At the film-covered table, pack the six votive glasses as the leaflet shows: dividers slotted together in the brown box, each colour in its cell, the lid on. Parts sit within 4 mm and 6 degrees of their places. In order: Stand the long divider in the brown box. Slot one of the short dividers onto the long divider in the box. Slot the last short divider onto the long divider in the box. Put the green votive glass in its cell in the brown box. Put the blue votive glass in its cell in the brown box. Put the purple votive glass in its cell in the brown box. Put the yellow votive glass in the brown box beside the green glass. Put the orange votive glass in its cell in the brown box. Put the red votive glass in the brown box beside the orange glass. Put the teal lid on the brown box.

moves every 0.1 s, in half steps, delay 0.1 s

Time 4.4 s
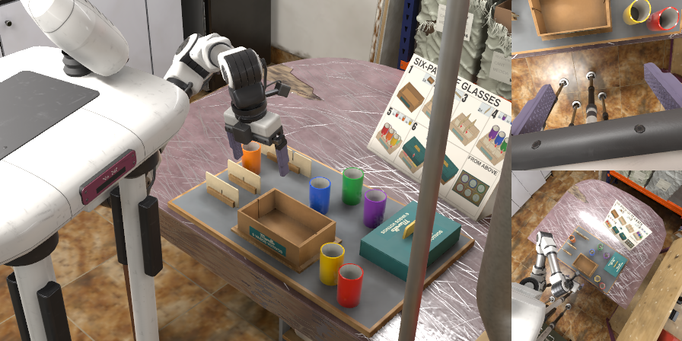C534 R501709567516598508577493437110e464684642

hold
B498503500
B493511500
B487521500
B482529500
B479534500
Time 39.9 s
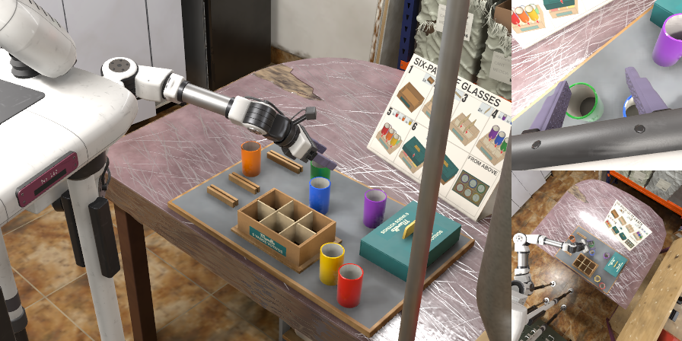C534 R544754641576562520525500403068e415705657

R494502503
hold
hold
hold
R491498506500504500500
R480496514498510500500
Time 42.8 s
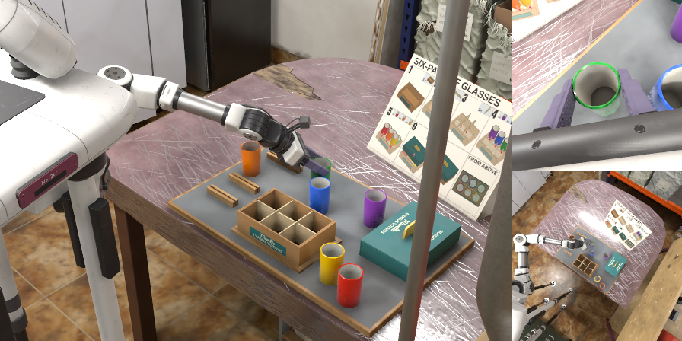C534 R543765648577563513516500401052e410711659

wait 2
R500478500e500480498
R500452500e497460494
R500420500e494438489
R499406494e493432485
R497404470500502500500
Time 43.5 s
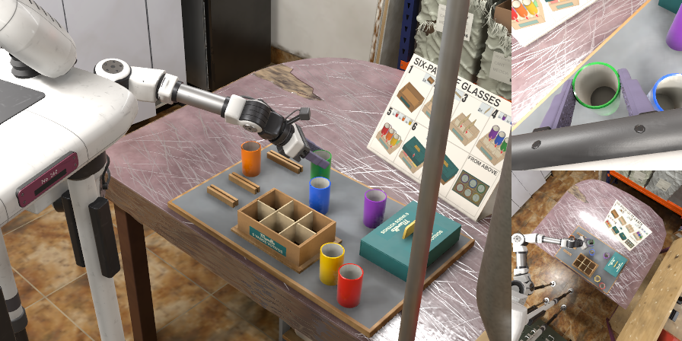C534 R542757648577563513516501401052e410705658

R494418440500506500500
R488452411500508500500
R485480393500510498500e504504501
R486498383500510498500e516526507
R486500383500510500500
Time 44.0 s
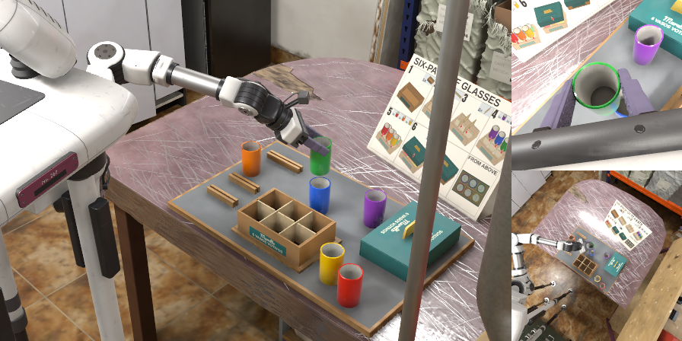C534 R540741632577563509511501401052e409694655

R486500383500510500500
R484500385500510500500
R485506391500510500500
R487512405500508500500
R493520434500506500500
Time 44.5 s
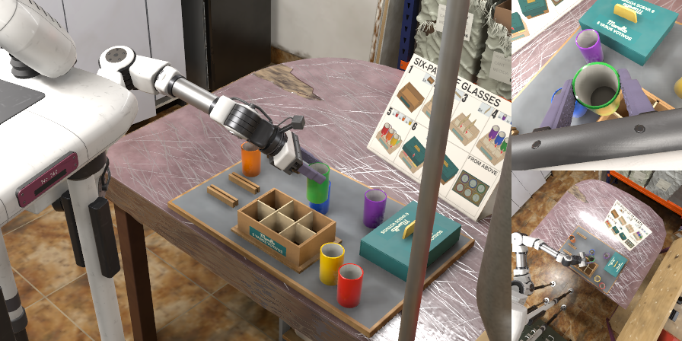C534 R536741603578563503503501400052e417696655

R496524464e520508499
R498518488498502500500
hold
hold
R500500500
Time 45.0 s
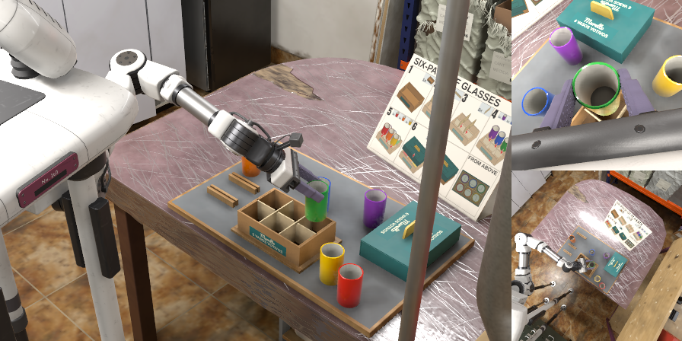C534 R535746594578563500500500400052e422698654

hold
R500508498
R498520498
R498536498500502500500
R498548498
R498556498
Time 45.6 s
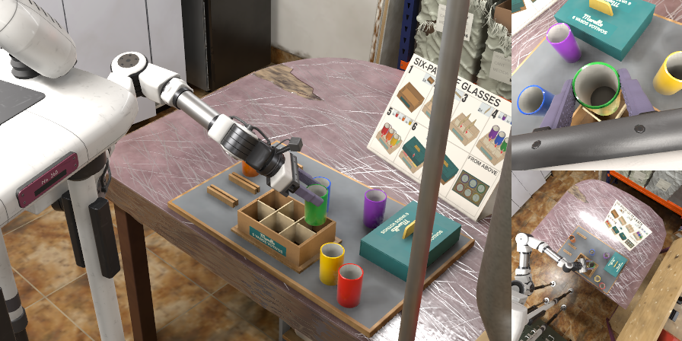C534 R535749594578563500499500400052e423701655

R498560500e509538505
R500554500
R500540500
R500526498
R500514500
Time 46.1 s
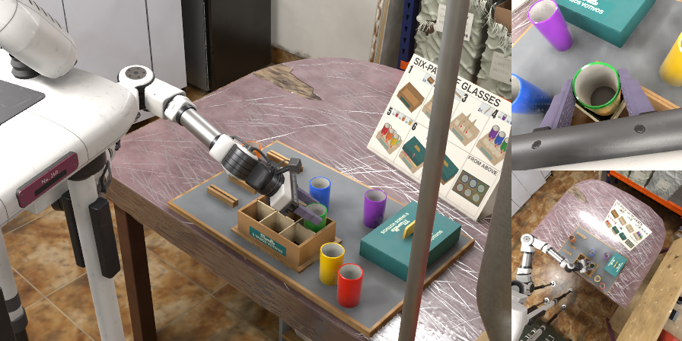C534 R535763594578563499499500400052e425711656

R500506500500500500512
hold
hold
hold
hold
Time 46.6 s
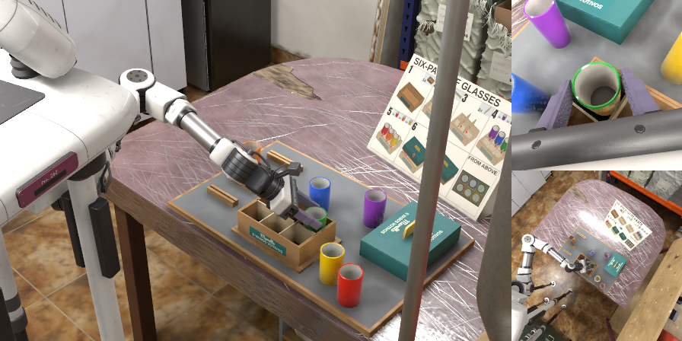C534 R534765594578563499499500400064e425712657

hold
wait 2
R490480502
R481458507500500500504
R477442532500504500500e445444501
R482442560500508500500e423436501
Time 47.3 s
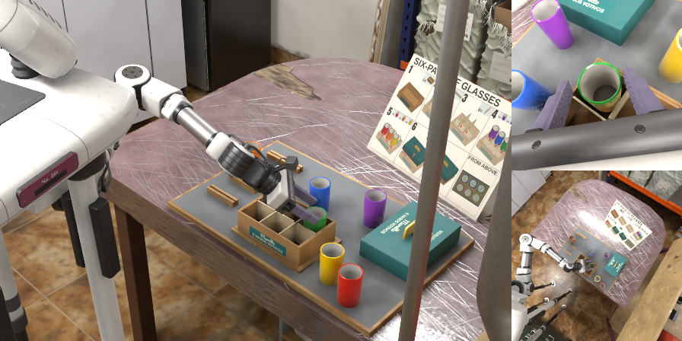C534 R532759594578563499499500400064e422710657

R493458590500510502500e418440498
R504478607500512502500e432454494
R511496608500512502500e450464492
R511504600500512502500
R508510572
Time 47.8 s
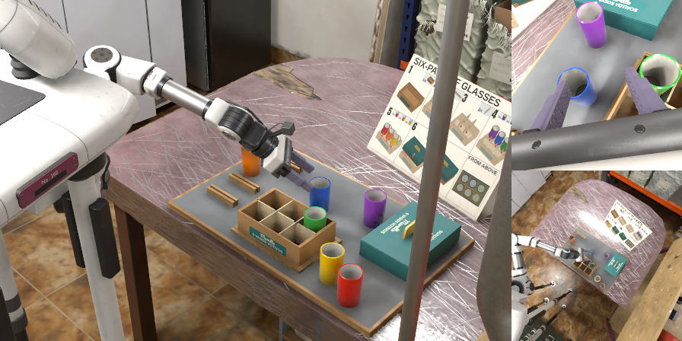C534 R532752618577564492489500401068e406696656

R504516546500506500500
R501514520
hold
hold
hold
hold
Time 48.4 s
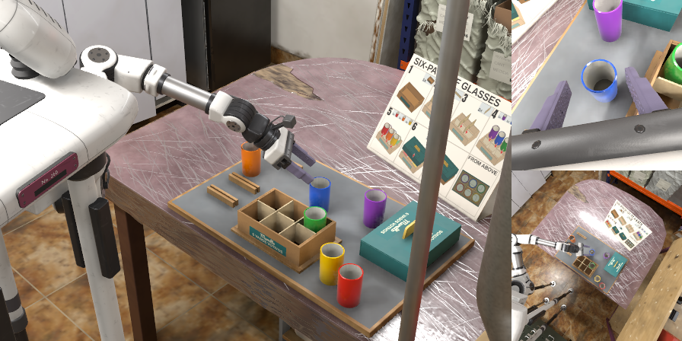C534 R533755626576564489486500401068e403696656

R508512499
R518526497
R526542496
R530546497
R526538496
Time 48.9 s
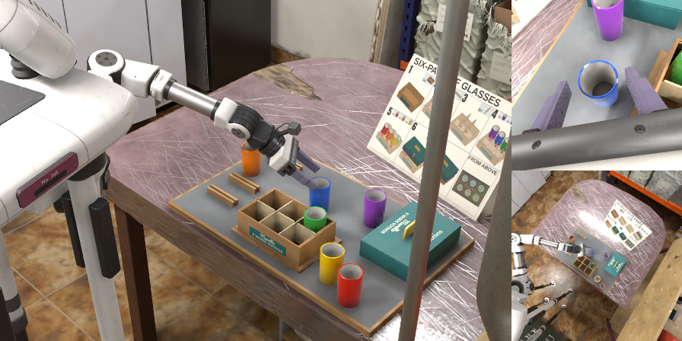C534 R537760626576564489486500401068e407700657

R518526497500500500478e523516502
R510514498e514504500
hold
hold
hold
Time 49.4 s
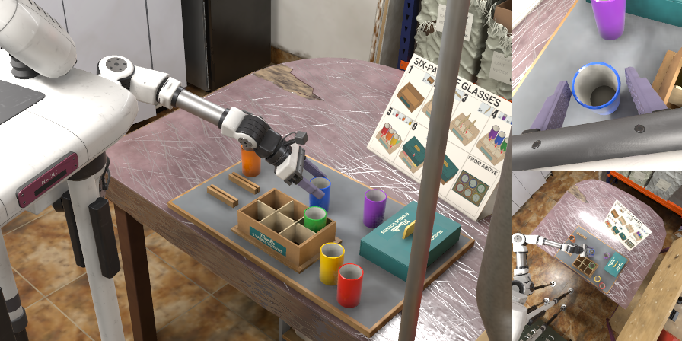C534 R540765625576564489486500401064e412704657

R500500500
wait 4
R500478498
R497454496
R490424488500502500500
R479410473500504500500e472458491
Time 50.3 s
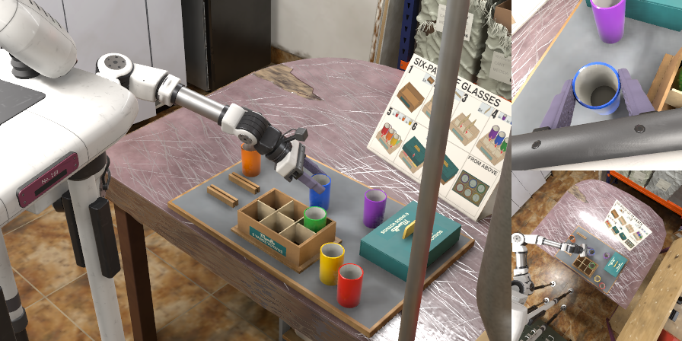C534 R540761625576564489486500401052e411701657

R461416452500508500500e461480497
R448434432500512500500
R440462423500514500500
R443484427500514500500
R458506444500510498500
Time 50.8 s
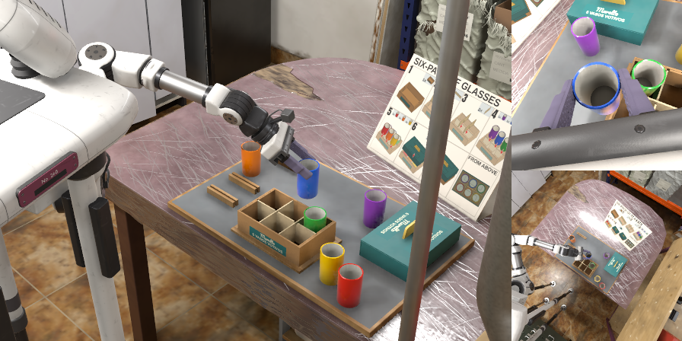C534 R530744612575564484479501402052e402694655

R474516466
R489514486
R497506494498502500500
hold
R500500500
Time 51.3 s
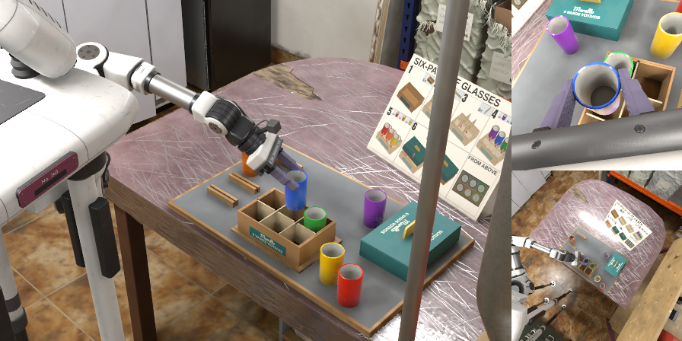C534 R523746604574564480474500403052e399694655

hold
R498506500
R498520500
R498536500
R500550500
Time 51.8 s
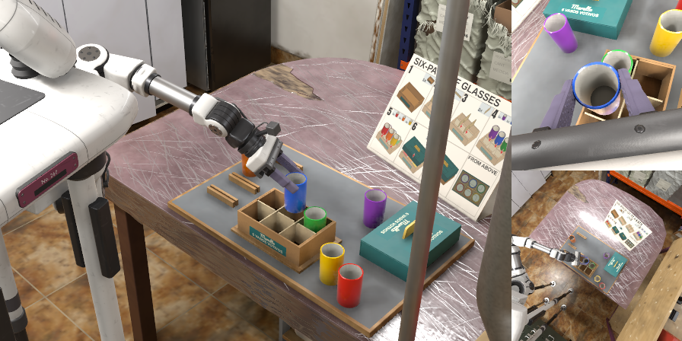C534 R523748604574564480474500404052e399695656

R500556500
R500560500
R498554500e509534507
R498542500e505526505
R500526500
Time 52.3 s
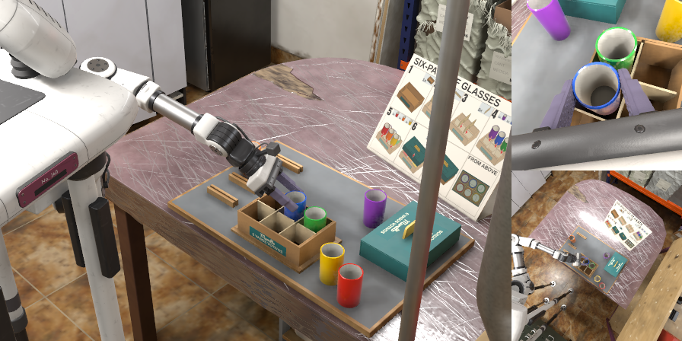C534 R523762604574564480474500404052e401705658

R500512500
R500506500502500502511
hold
hold
hold
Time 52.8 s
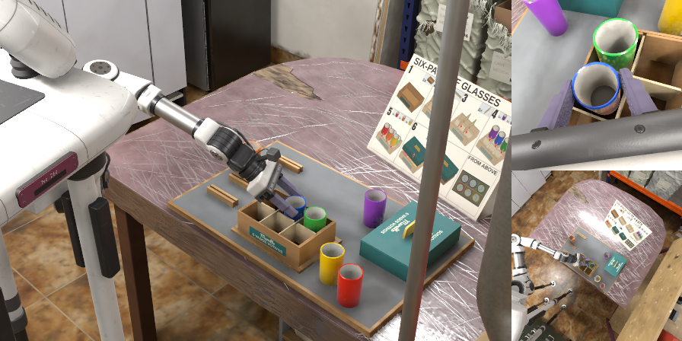C534 R523765604574564480474501404062e402707659

hold
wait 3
R492480503
R489458508500500498505
R515442514
R552444517
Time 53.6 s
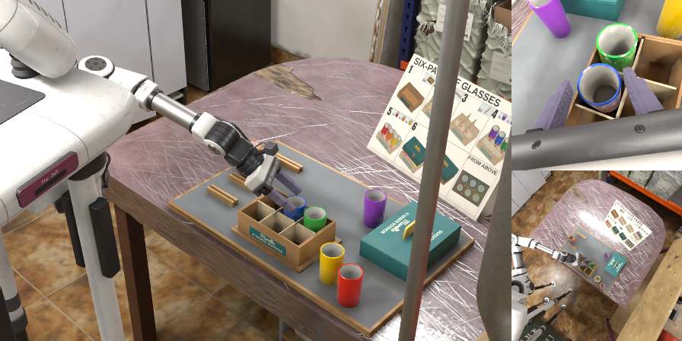C534 R522759605574564480474501404063e400704658

R589460519498502498500e568472492
R609478520e588492493
R617492520499502496500e598508491
R617496518e598522489
R609504518499502496500e589534488
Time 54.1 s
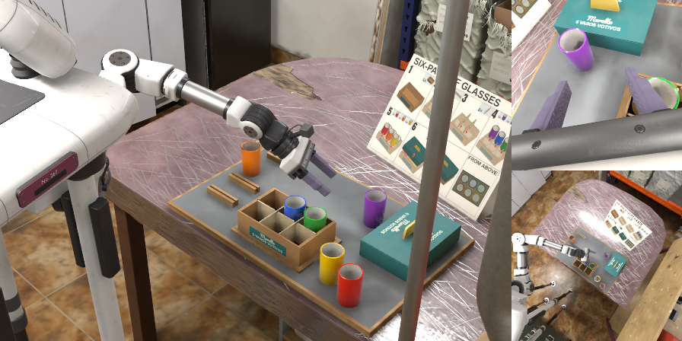C534 R546752610575562479472500404068e416699656

R598510517
R573518514
R548518508
R521512504
hold
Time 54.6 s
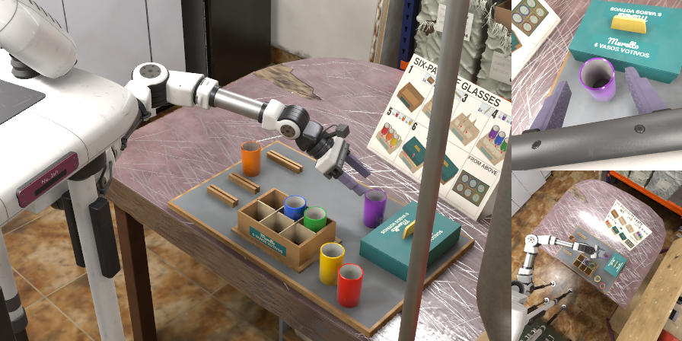C534 R565754613576561478472500404068e434707653

hold
hold
hold
R510512498
R519526495
R529540491
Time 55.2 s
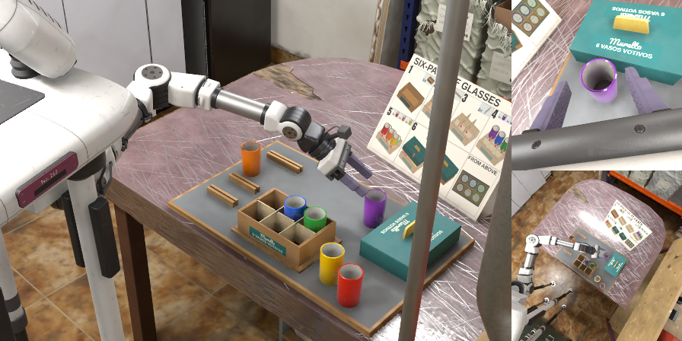C534 R566756613576561478472500404068e435707652

R531544493500500498500
R527536493
R519526495500500500478
R510512496
R504506499
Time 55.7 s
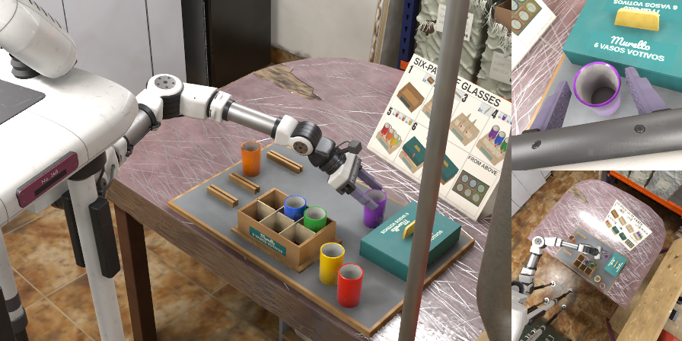C534 R573764611576561478472500404068e442713650

hold
hold
hold
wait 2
R500480500500500500504
R500456500
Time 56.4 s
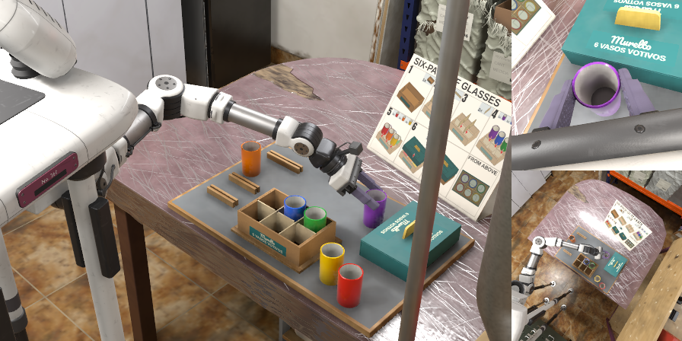C534 R573765611576561478472500404053e443714650

R494424499
R482410501
R462404503
R440416504
R418438506
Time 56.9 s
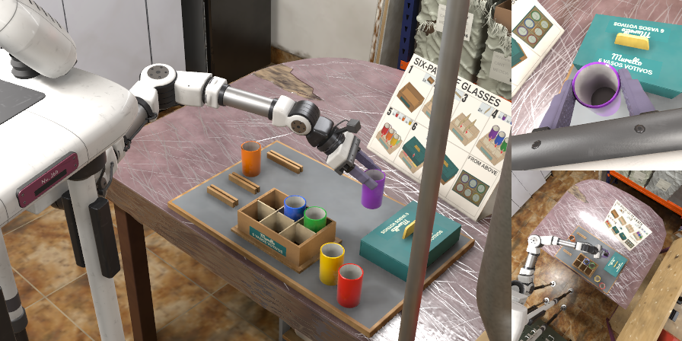C534 R569748612576561478472501404053e438705651

R402460507500498500500
R394480508
R390492507
R388500507e390484509
R388502507
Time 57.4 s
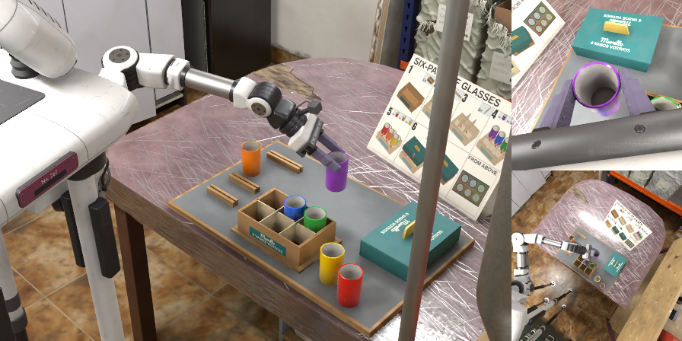C534 R545738613576561479473501404053e415696655

R388502507500498500500
R392504507
R404516507
R422528506
R454536502
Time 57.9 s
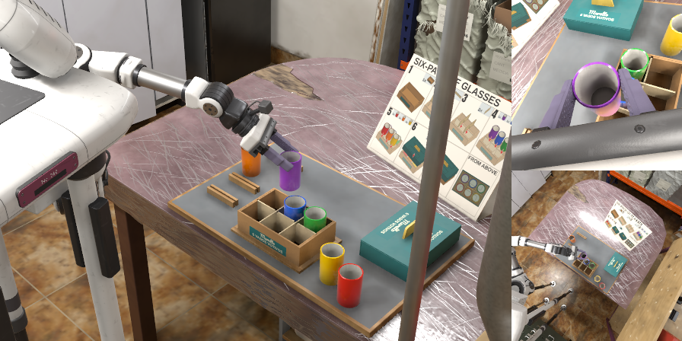C534 R518739615577561480474501403053e387695654

R482532501
R498520498
hold
hold
R500500500
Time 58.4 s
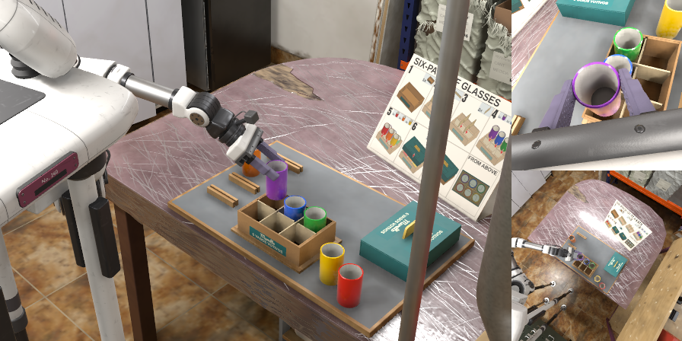C534 R512746615576561480474501404053e381698654

hold
R500508502
R498520502
R498536502
R500548500
R500556500
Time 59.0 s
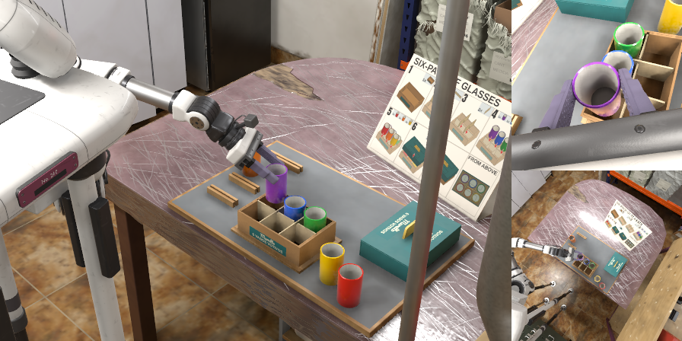C534 R512750616576561480474501403053e382700654

R500560498
R500554498
R500540500
R498526502
R498514500
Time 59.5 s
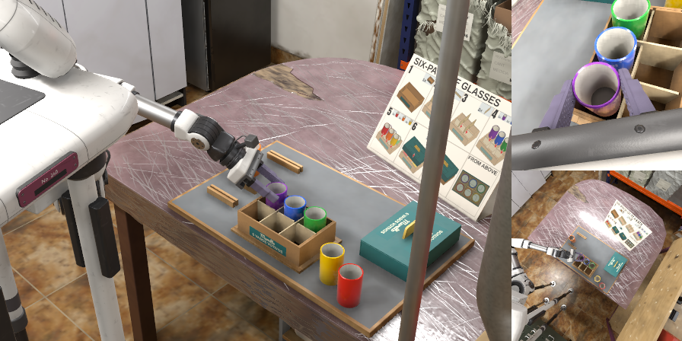C534 R512763616576561479474501404053e383708657

R500506500500500500510
R500502500
hold
hold
hold
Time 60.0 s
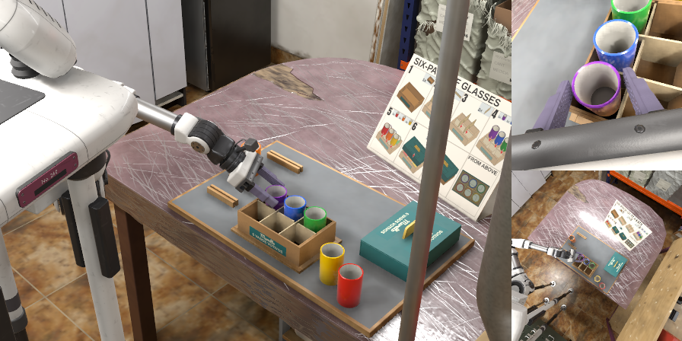C534 R512765616576561480474501404063e383710657

hold
R490478502e488470492
R483456497500500500505e480454487
R491442471e498450488
R512446439500498502500e533470500
R533464411501498504500
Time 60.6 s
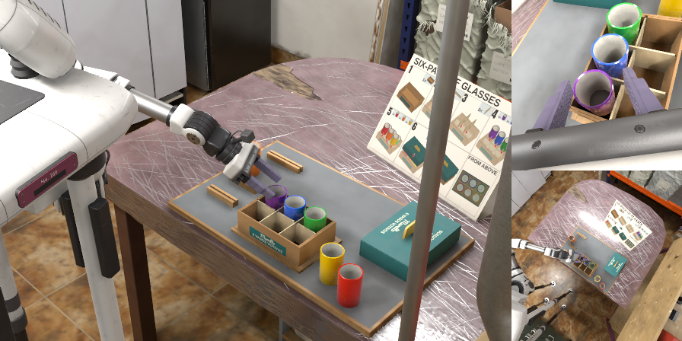C534 R510756612576561480474501403063e381703655

R549480398
R556490393500500502500
R558492392500498502500
R556494393501498504500e644504489
R554498391e644496475
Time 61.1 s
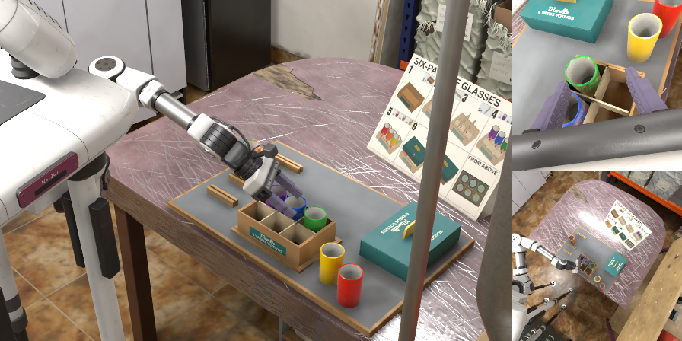C534 R523752586575563481475500403068e408704658

R551504398500498502500
R547512409500498502500
R535516433
R523516455
R511510480
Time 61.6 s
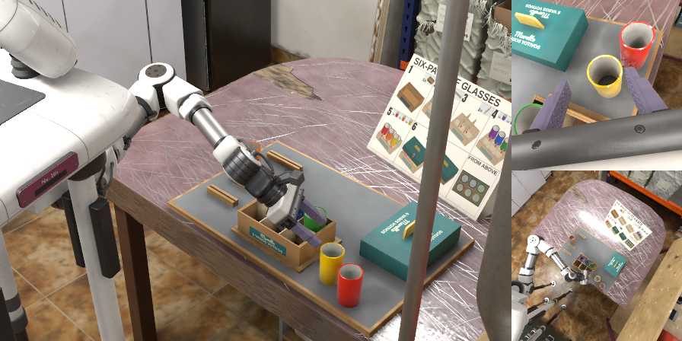C534 R534754564574565482476500403068e439706650

R505504493
hold
hold
R506512499
R513526496
R523540494
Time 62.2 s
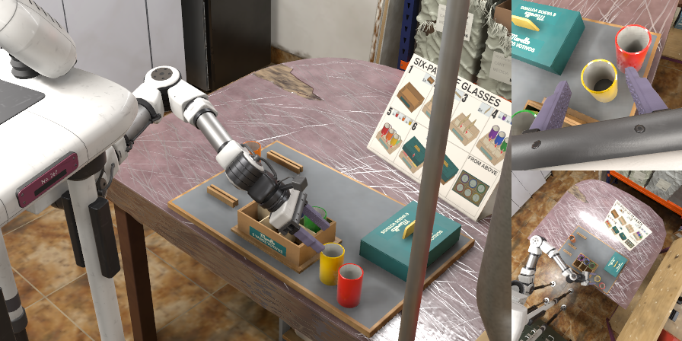C534 R535755563574565482476500403068e443708649

R527544493e527526489
R525538494
R517526495500502500478
R510514496
hold
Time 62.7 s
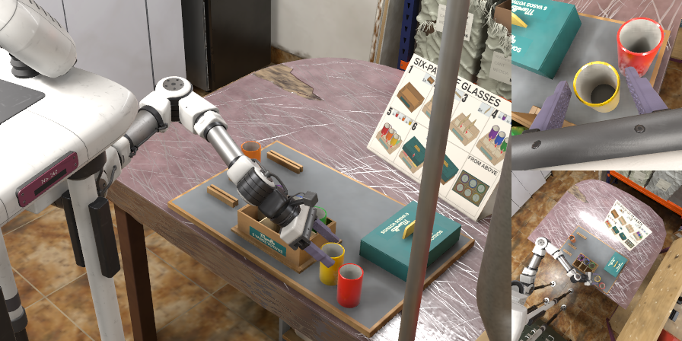C534 R541765561574565482476500403068e448714647

hold
hold
hold
hold
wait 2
R500478502
